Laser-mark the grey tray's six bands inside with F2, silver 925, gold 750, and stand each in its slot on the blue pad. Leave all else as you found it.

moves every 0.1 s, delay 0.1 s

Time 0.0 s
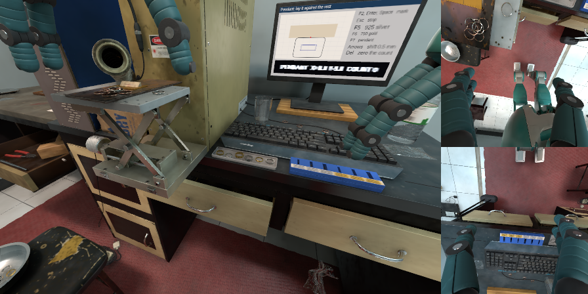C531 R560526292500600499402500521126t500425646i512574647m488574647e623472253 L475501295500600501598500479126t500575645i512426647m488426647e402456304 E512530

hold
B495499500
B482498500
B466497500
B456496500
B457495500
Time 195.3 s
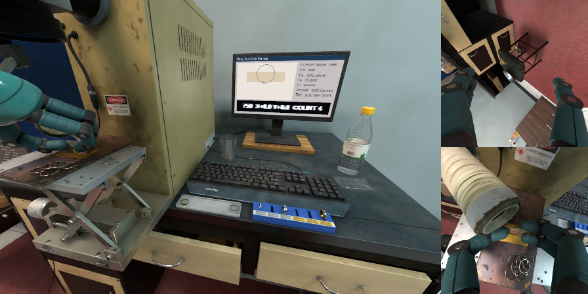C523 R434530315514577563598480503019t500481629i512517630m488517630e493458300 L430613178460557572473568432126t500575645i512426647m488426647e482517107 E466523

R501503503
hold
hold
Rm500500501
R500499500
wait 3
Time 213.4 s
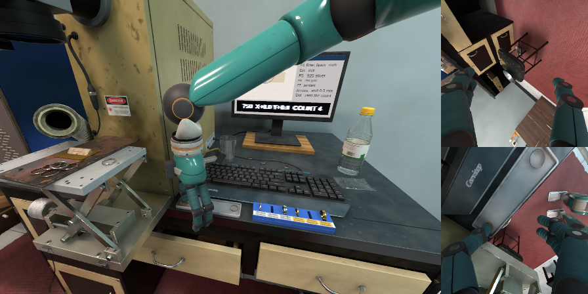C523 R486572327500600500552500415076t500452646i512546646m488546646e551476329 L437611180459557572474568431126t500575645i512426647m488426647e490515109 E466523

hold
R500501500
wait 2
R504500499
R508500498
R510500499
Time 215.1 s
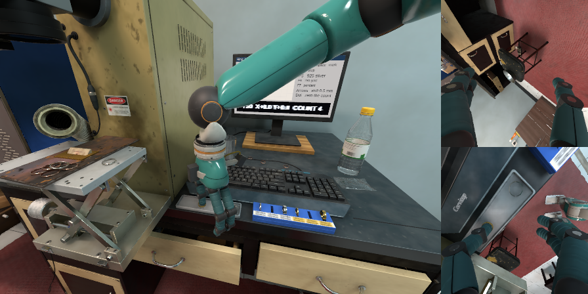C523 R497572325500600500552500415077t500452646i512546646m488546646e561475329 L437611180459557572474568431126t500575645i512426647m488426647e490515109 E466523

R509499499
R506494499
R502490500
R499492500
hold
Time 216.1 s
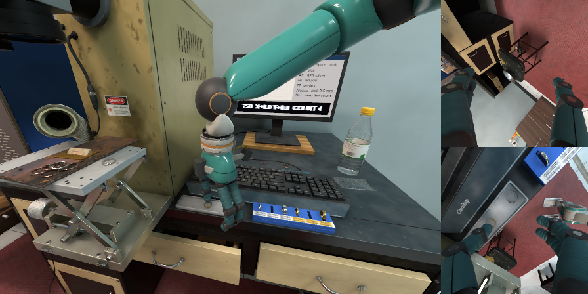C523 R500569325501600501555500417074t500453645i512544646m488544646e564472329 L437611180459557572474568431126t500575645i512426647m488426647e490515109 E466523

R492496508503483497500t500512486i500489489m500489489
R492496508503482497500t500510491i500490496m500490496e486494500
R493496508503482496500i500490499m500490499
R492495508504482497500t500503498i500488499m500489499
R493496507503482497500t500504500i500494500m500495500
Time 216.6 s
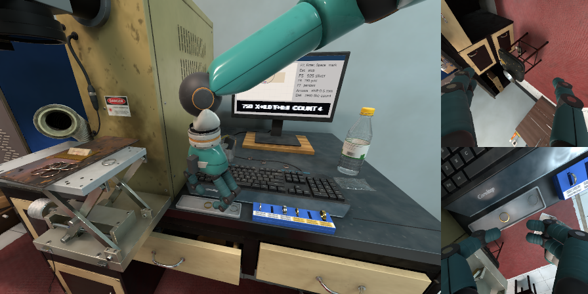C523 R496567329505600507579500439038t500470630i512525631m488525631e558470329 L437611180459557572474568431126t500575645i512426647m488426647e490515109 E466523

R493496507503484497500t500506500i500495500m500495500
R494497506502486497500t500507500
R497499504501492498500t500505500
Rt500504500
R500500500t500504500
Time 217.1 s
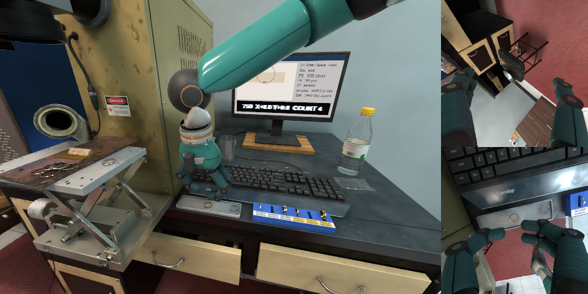C523 R493565333508599513592498462023t500478629i512518631m488518631e553469329 L437611180459557572474568431126t500575645i512426647m488426647e490515109 E466523

Rt500501499i500498499m500498499
Rt500502500i500500499m500500499
Ri500501500m500501500
Ri500501500m500501500
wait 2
R501506503
R502512506
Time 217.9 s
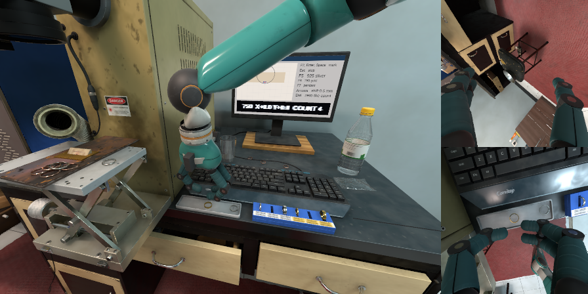C523 R493565333507599513592498462019t500481630i512517630m488517630e553469329 L437611180459557572474568431126t500575645i512426647m488426647e490515109 E466523

R504516507
R504517508
R502514505
R501510502
R500507501
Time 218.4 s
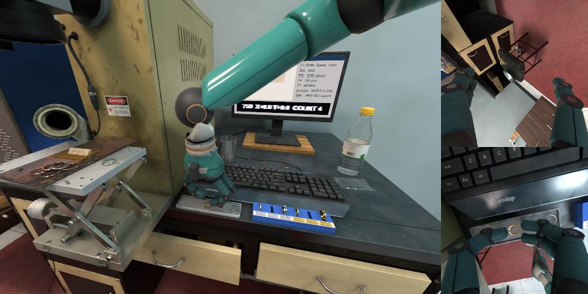C523 R495573336508599512592498462019t500481630i512517630m488517630e553474329 L437611180459557572474568431126t500575645i512426647m488426647e490515109 E466523

R500506500
R500504500
hold
hold
hold
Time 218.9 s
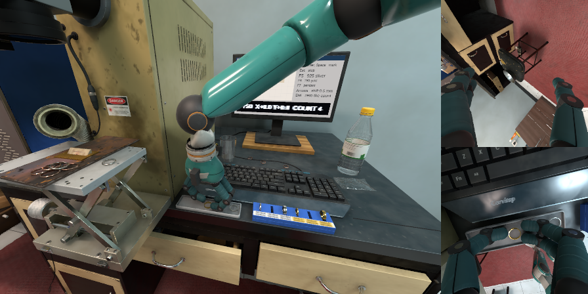C523 R495576336508599513592498462019t500481630i512517630m488517630e553476329 L437611180459557572474568431126t500575645i512426647m488426647e490515109 E466523

Rt500505500i500495500m500496500
hold
Rm500496500
Rt500500499i500501500m500499500
Rt500502497i500500499m500497498
Rt500503497
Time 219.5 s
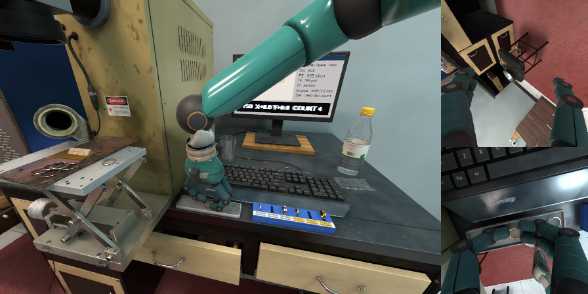C523 R495576336507599513592498462013t500484630i512513630m488516631e553476329 L437611180459557572474568431126t500575645i512426647m488426647e490515109 E466523

R500499500t500504498i500498499m500496498
R500497500
R500496500t500503499
R500495500i500499500m500495498
R500494500
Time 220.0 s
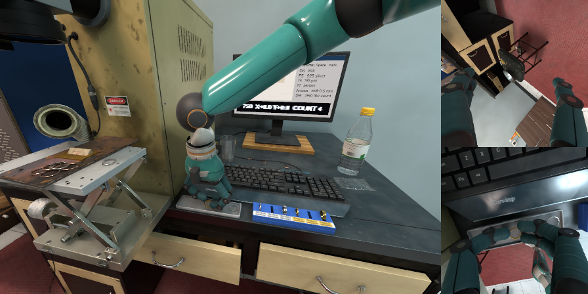C523 R495575336507599513592498462012t500485629i512512629m488516631e553475329 L437611180459557572474568431126t500575645i512426647m488426647e490515109 E466523

R500492500
R500491500
R500491500
R500493500
hold
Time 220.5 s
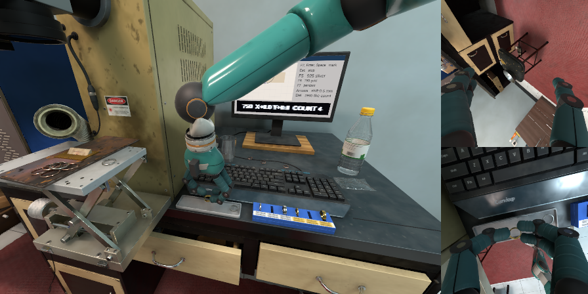C523 R495570336507599513592498462012t500485629i512512629m488516631e554473329 L437611180459557572474568431126t500575645i512426647m488426647e490515109 E466523

hold
hold
R501493496501499500500e501491501
R502483491503497500500
R503470486505495500500
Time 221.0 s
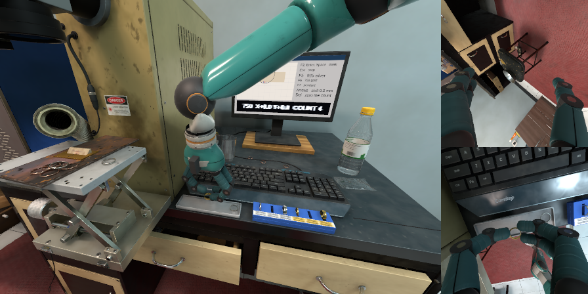C523 R488569332507599514593499462012t500485629i512512629m488516631e548472327 L430613178460557572473568431126t500575645i512426647m488426647e482517107 E466523

R503460481506494499500
R500457477508493499500t500503499m500494497
R496456475510492499500
R490458475511493500500
R483461473513494500500
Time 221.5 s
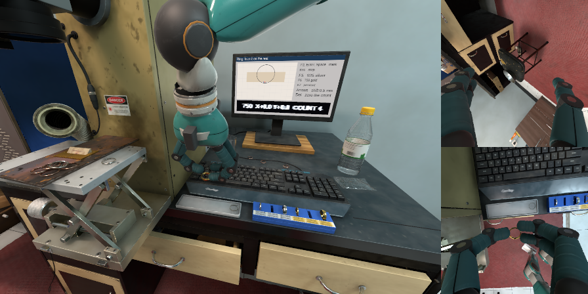C523 R489549323505596528596502474012t500485630i512512629m488516631e549459326 L430613178460557572473568432126t500575645i512426647m488426647e482517107 E466523

R476464473514494500500e461478490
R471467473515494500500
R466472475516494499500
R462478477515494497500
R457482479514494495500
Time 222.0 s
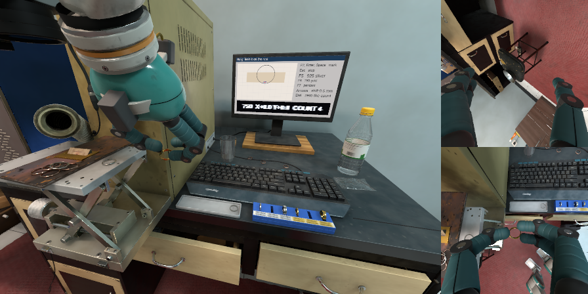C523 R479527310500583556599508489012t500484630i512512629m488516631e535447322 L437611180459557572474568431126t500575645i512426647m488426647e490515110 E466523

R454488482513495494500
R451493484512495493500
R450497487511495491500
R452500492510496490500
R456503499509497490500
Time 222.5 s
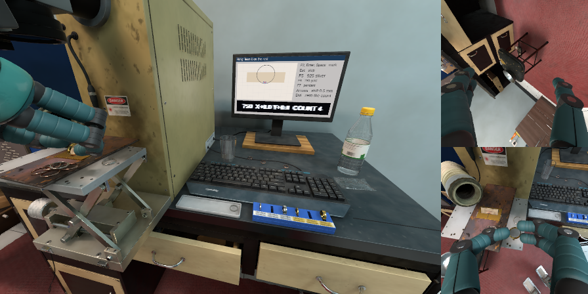C523 R453521302504567574600495499012t500484630i512512629m488516631e504447304 L437611180459557572474568431126t500575645i512426647m488426647e490515109 E466523

R467507513507499490500
R479510525504500491500
R491510527502499492500
R498507525501497492500
R501505520501495493500
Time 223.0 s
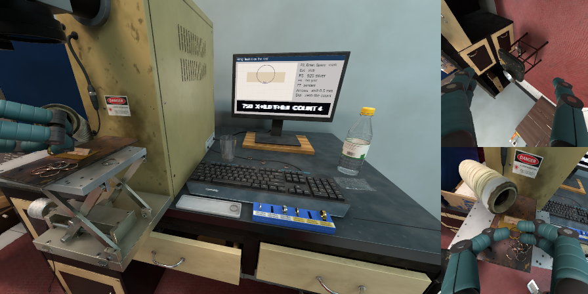C523 R440525311515559580597476499012t500484630i512512629m488516631e492455292 L437611180459557572474568431126t500575645i512426647m488426647e490515109 E466523

R502505517501494494500
R502503509
R501501503
R500500501500499500500
R500500500
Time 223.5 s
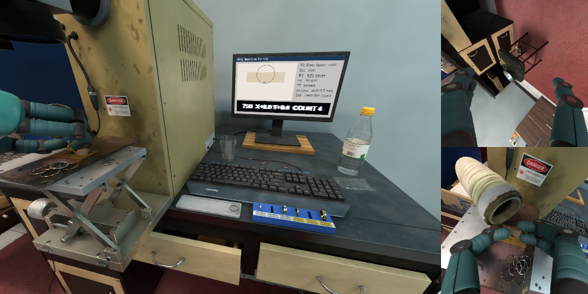C523 R441527316514557581595470505012t500484630i512512629m488516631e493456294 L437611180459557572474568431126t500575645i512426647m488426647e490515109 E466523

hold
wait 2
R500501502
R500503505
R500503505
R500503503
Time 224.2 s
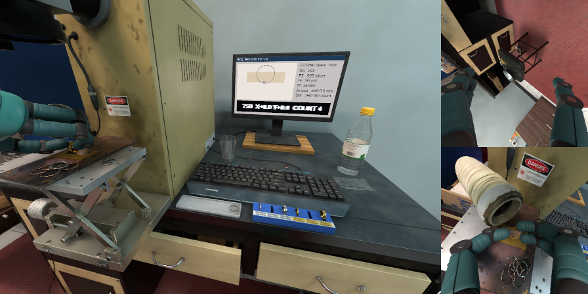C523 R441527318513557581595470506012t500484630i512512629m488516631e494457294 L437611180459557572474568431126t500575645i512426647m488426647e490515109 E466523

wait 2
R500500500
hold
Rt500503499i500499500m500496498
Rt500501500i500499500m500498499
Rt500499500i500501500m500501500
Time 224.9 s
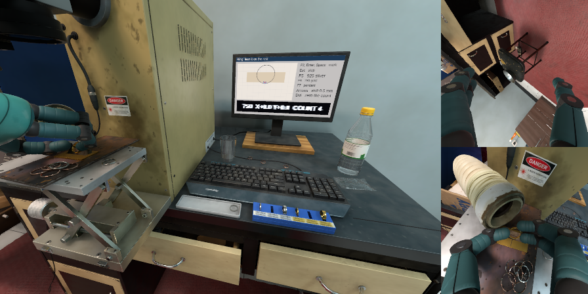C523 R441528318513557581595470506012t500484630i512512629m488516631e494457294 L437611180459557572474568431126t500575645i512426647m488426647e490515109 E466523

Rt500497500i500503500m500502500
Rt500496500i500505500m500504500
Ri500505501m500502500
Rt500498499i500504501
Ri500503501
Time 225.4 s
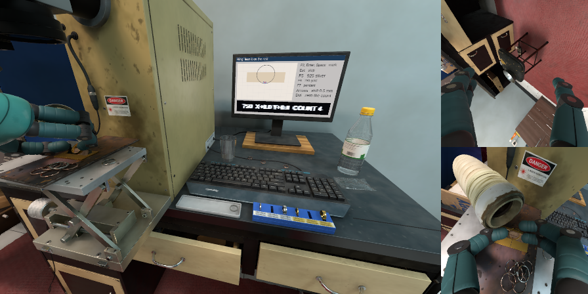C523 R441528318513557581595470506018t500481630i512514629m488518631e494457295 L437611180459557572474568431126t500575645i512426647m488426647e490515109 E466523

hold
hold
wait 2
R499497493t500492501i500509500m500508500
R499494486499499500500t500485503i500517504m500517504e497492494
R502491477497496500500t500483509i500524515m500524515
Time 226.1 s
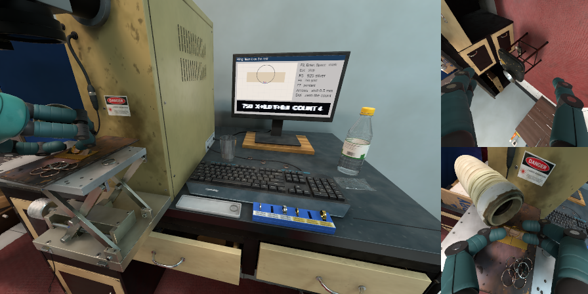C523 R441527316513557581595470506028t500477630i512522631m488522631e494457294 L437611180459557572474568431126t500575645i512426647m488426647e490515109 E466523

R509489472495492501500t500482515i500516514m500516514
R524488475493493505500
R537490482492497508500i500504504m500503504
R546496498494504510500m500503502
R550501513496511512500i500502501m500502501
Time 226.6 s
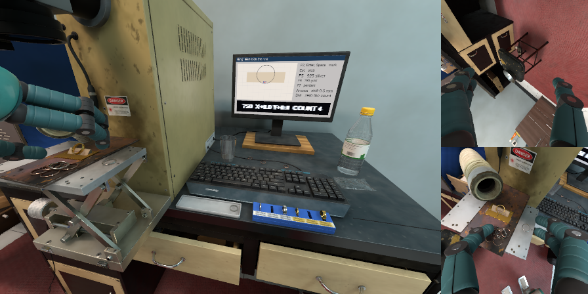C523 R450522305501565576596478518069t500456645i512542645m488542646e501446300 L437611180459557572474568431126t500575645i512426647m488426647e490515109 E466523

R550505522497514512500t500500499
R549507525497515512500
R546509528497515512500e542500526
R544510531497515511500
R541512534497514510500
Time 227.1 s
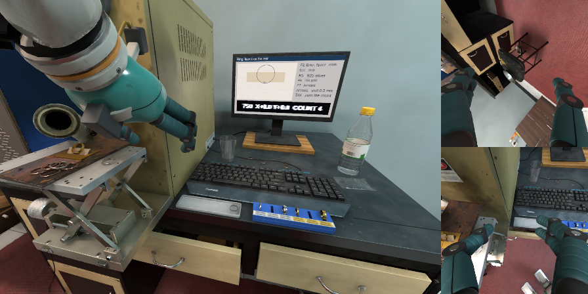C523 R479525317503571571600504492072t500455645i512544646m488544647e523444317 L437611180460557572474568431126t500575645i512426647m488426647e490515109 E466523

R539514537497514511500
R536516539496514510500
R533516540496514510500
R530517542497514510500
R527517545498514510500
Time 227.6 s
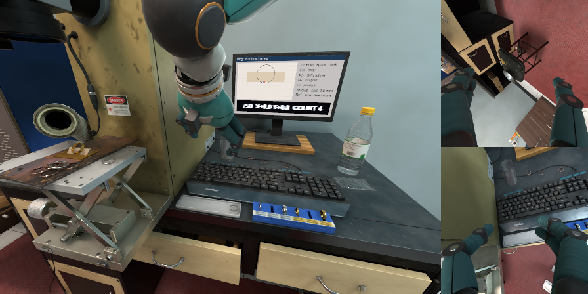C523 R491534334506576565592520467072t500455645i512544646m488544647e544450324 L430613178460557572473568432126t500575645i512426647m488426647e482517107 E466523

R521517547499513511500
R515516549500513511500
R505515550502513511500
R494513551505513511500e493514503
R483511549507512510500e480516503
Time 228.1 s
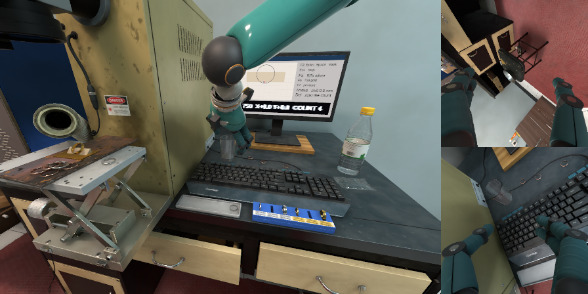C523 R501545363508577563572539443072t500455645i512544646m488544647e559457325 L430613178460557572473568432126t500575645i512426647m488426647e482517107 E466523

R477510546507511509500e474519503
R477511539507509508500
R482515529506507506500
R489516516504504504500
R495518504
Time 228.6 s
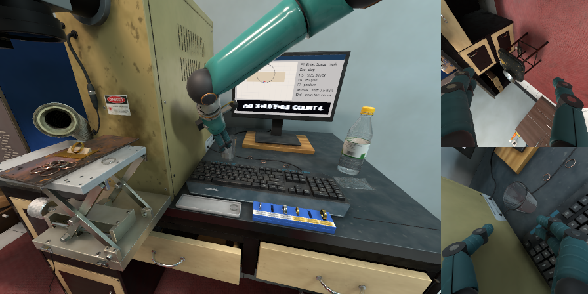C523 R491551384509571570555555437072t500455645i512544646m488544647e547467327 L430613178460557572473568431126t500575645i512426647m488426647e482516107 E466523

R498512500
hold
R500501499
hold
hold
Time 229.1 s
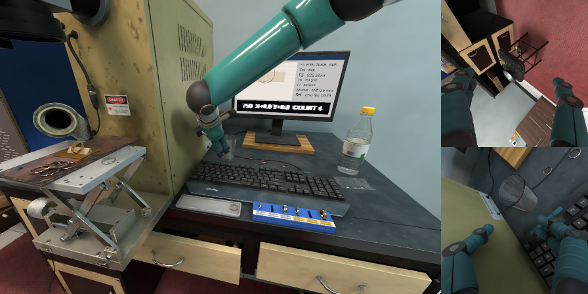C523 R490556385509571570554556437072t500455645i512544646m488544647e545471327 L430613178460557572473568432126t500575645i512426647m488426647e482516107 E466523

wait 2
R500506500
R500512500
R500514499
R500512499
R500509500
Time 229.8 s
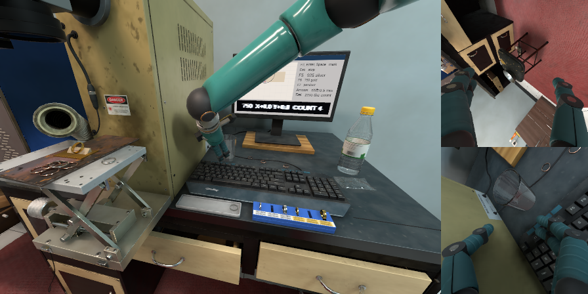C523 R490560385509571570554556437072t500455645i512544646m488544647e544474326 L430613178460557572473568431126t500575645i512426647m488426647e482516107 E466523

R500506501
R500503500
hold
R500496500
R500491500
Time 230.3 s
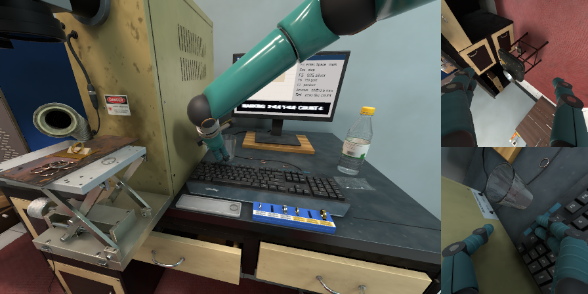C523 R490563384509571570554556437071t500455645i512544646m488543647e543476326 L430613178460557572473568432126t500575645i512426647m488426647e482516107 E466523

R500487500
R500487500
R500492500
hold
hold
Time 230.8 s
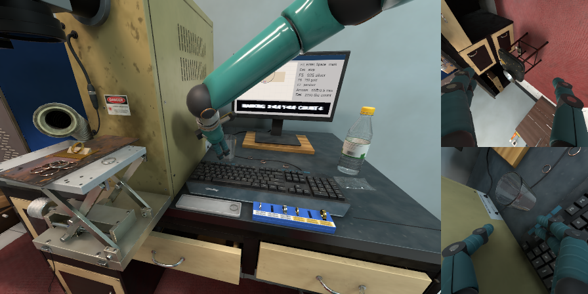C523 R490557384508571570554556437071t500455645i512544646m488543647e545473327 L430613178460557572473568432126t500575645i512426647m488426647e482516107 E466523

R500490500t500503496i500496494m500496494
R501480496499499499500t500508491i500488484m500489484
R505477481497495497500t500511486i500488485m500489485
R511481464494491495500t500511488i500490490m500490490e521473499
R514483454493489493500i500490497m500490497
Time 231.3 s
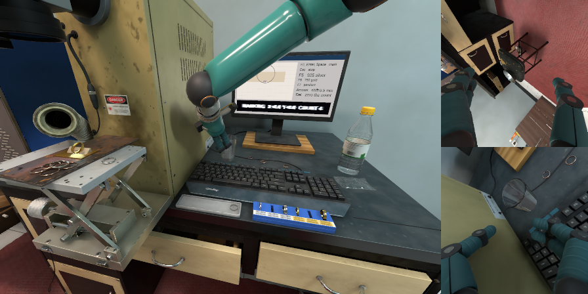C523 R491551381507572569557554438052t500463637i512533634m488533634e548467327 L430613178460557572473568432126t500575645i512426647m488426647e482516107 E466523

R512486449492488492500t500504497i500489499m500490499
R506487447493486491500t500503499i500493500m500494499
R498483448496485491500t500505500i500495500m500495500
R489481450498485491500t500508500i500496500m500495500
R483480452499486490500t500505500m500496500
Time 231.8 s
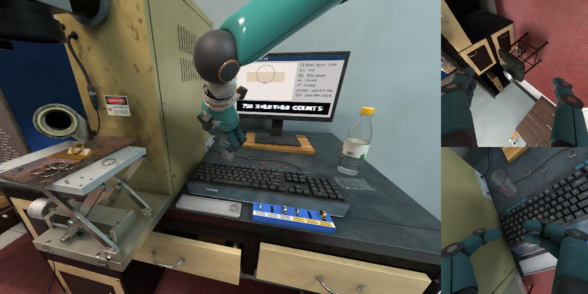C523 R501540356502578562578537451032t500473629i512521631m488522631e563454328 L437611180459557572474568431126t500575645i512426647m488426647e490515109 E466523

R477479454501485490500t500504500
R473479457502485491500t500503500e463482493
R470480459503487491500t500499500e456484491
R467482461504488490500t500501499i500498499m500498499e451488488
R463486463504489490500t500501500i500499500m500499500
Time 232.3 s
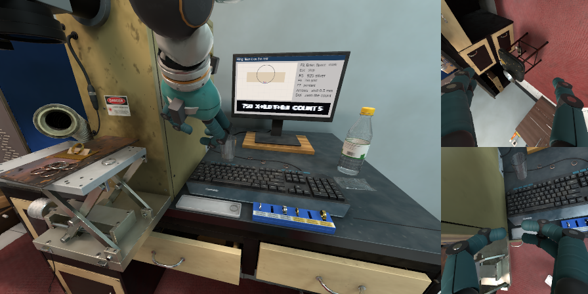C523 R490529334498577564593525473022t500479629i512518630m488518631e546445325 L437611180459557572474568431126t500575645i512426647m488426647e490515109 E466523

R459487465505491491500t500503499i500498499m500498499
R456491466505492490500t500502501i500501501m500501501
R454494469506493490500m500501500
R453496471506494490500
R452498472506495490500i500501500
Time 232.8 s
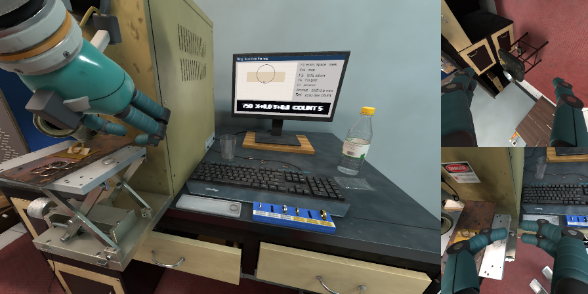C523 R459524310501570571600506493020t500481629i512517631m488517631e509445310 L430613178460557572473568431126t500575645i512426647m488426647e482517107 E466523

R452500477506495490500
R455502486504496490500
R467506506500499490500
R480510524495502491500
R491511530492502495500
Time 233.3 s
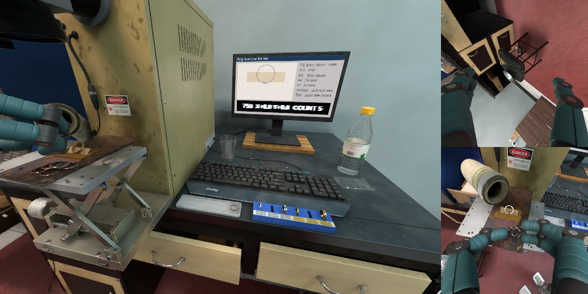C523 R436524302510564576599485499020t500481630i512518631m488518630e488452291 L430613178460557572474568432126t500575645i512426647m488426647e482517107 E466523

R499510526490501498500
R502508521490499500500
R502507515491498501500
R501504509494498501500
hold
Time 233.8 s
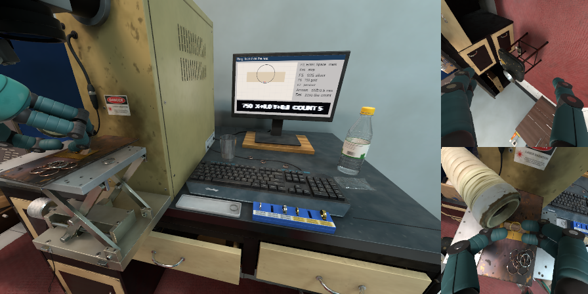C523 R434530314514575564598480502020t500481630i512518631m488518630e492457298 L430613178460557572473568432126t500575645i512426647m488426647e482517107 E466523

hold
hold
hold
hold
hold
R501500502
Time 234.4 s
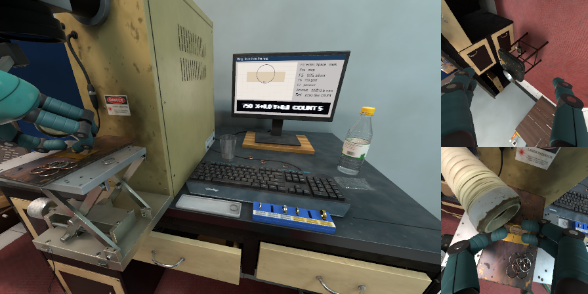C523 R434530315513577563598481503020t500481630i512518631m488518630e493457299 L430613178460557572473568432126t500575645i512426647m488426647e482517107 E466523

R502500504
R502501504
R501502503
hold
hold
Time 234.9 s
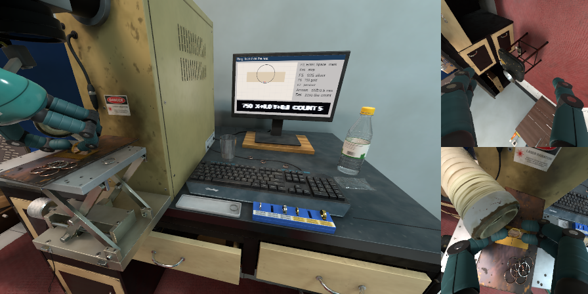C523 R435531316513577563598481503020t500481630i512518631m488518630e493457300 L430613178460557572473568432126t500575645i512426647m488426647e482517107 E466523

hold
Rt500505500i500495500m500495500
hold
Rt500505500i500495500
Rt500500499i500500499m500500499
Rt500502498i500499499m500498499
Rt500503497m500497498
